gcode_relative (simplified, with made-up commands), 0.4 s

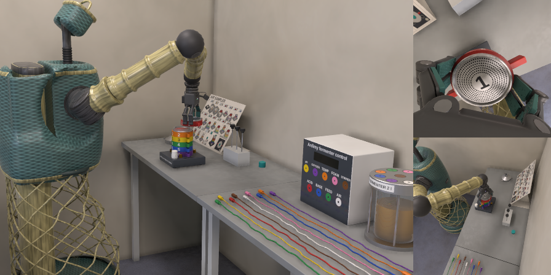R 634 -103 221, 0 0 -100, -72 -69 0, 106. Base. Camera -618 -2488 780, 48 85 -23, 87 -49 2

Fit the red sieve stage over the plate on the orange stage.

G91 G1 X-11.4 Y16.9 Z1.1 A-0.1 B0.2 C-3.2 S95.8
